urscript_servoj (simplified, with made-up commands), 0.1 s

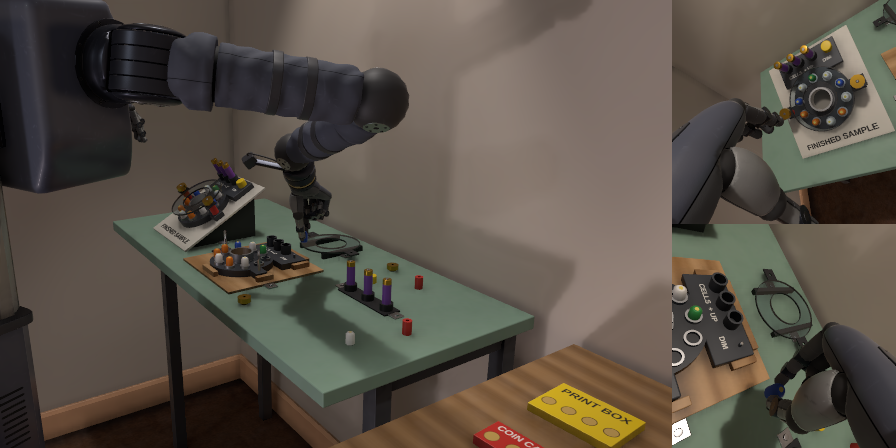R joints 79 52 -109 113 33 -49 71, 515 -182 111, 0 0 -100, 97 26 0, 4, tips 15 32 124, 16 58 125, 7 45 63, -10 43 56, -22 42 51. L joints 40 81 -39 129 63 -65 38, 461 315 273, 1 0 -100, -99 17 -1, 96, tips 15 12 123, 21 -106 124, 4 -106 125, -13 -107 122, -28 -104 102. Torso joints 780. Base. Camera -576 -920 526, 82 49 -29, 52 -86 1
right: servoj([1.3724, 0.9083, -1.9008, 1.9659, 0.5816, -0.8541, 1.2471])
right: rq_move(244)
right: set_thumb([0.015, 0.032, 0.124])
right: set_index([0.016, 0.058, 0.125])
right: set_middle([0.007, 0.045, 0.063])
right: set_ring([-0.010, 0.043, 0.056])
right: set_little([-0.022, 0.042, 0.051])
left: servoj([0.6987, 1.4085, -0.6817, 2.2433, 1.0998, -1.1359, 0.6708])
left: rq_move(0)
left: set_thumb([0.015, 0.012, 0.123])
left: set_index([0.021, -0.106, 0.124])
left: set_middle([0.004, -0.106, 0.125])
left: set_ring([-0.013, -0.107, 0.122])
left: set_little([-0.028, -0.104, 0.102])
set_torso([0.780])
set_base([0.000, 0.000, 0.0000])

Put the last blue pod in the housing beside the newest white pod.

right: servoj([1.3280, 0.7923, -1.8806, 1.9843, 0.5184, -0.9623, 1.3548])
right: rq_move(255)
right: set_thumb([0.017, 0.046, 0.120])
right: set_index([0.018, 0.044, 0.120])
left: servoj([0.6964, 1.4093, -0.6829, 2.2434, 1.0974, -1.1323, 0.6716])
set_torso([0.781])
set_base([0.000, 0.000, 0.0003])
